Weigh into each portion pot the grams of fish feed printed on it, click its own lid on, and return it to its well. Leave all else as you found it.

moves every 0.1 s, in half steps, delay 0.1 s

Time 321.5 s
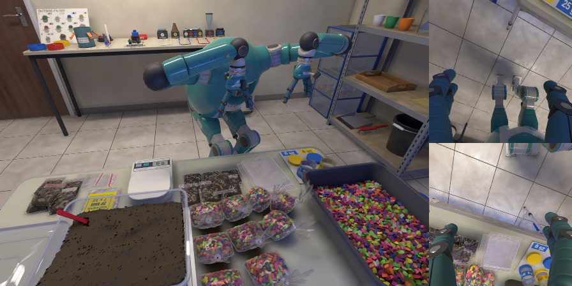C534 R520600462500600500584500554126t500425646i512574647m488574647e451559438 L593601496500600501416500447126t500575645i512426647m488426647e650555542

hold
R500494500 L500494500e500504496
R498480501e507502496 L498480501e498512492
R498464501e511500495 L499462503e495506489
R500452500e512490496 L500452500499500498500e493496490
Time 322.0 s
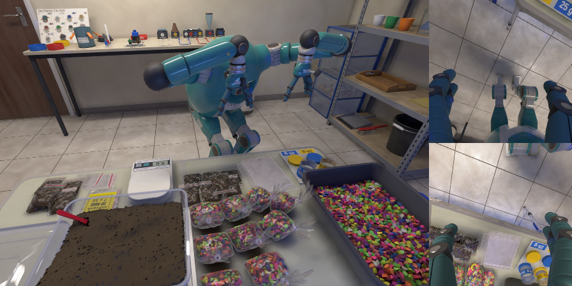C534 R520597462500600500584500554126t500425646i512574647m488574647e451559438 L593598496500600500415500447126t500575645i512426647m488426647e650556542

R500444500e513478500 L500446500e491486491
R500452500e510476502 L500452500e491482496
R500458500e507476501 L502458499e492480497
R500460500e507476501 L502460499e492480497
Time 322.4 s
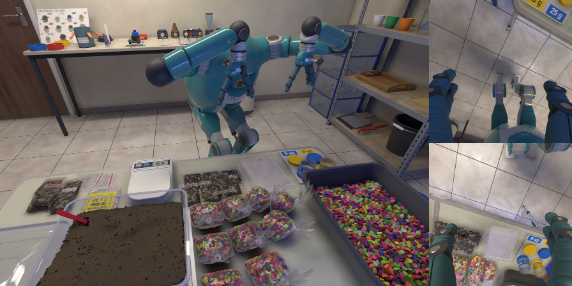C534 R520586462500600500584500554126t500425646i512574647m488574647e454555438 L593587496501600500415500447126t500575645i512426647m488426647e648554540

R500466500e507480501 L500466500501500502500e492484497
R502480499e504488503 L500480500e495494498
Re503500501 Le496504496
L500502500
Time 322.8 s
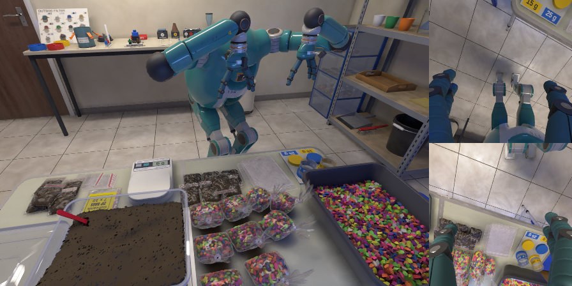C534 R520579462500600500584500554126t500425646i512574647m488574647e455551438 L593581496500600500415500447126t500575645i512426647m488426647e647551540

hold
R500498500
hold
B500499499
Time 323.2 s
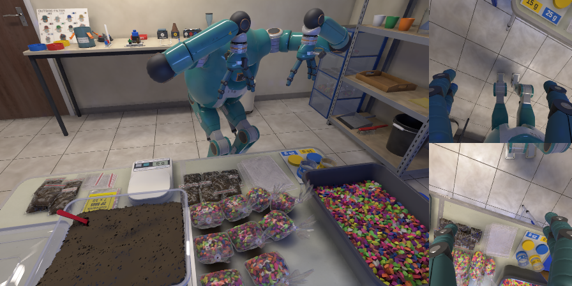C534 R520580462500600500584500554126t500425646i512574647m488574647e455552438 L593581496500600500415500447126t500575645i512426647m488426647e647551539

B502496497
B505492495
B509487491
B512482488
